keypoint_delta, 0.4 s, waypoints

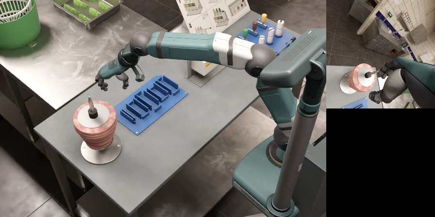R -216 1147 1107, 2 98 17, -100 2 2, 50, tips 15 14 124, 21 79 125, 4 79 125. Base. Camera 1535, -3 75 66, 100 4 0

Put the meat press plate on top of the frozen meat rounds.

done
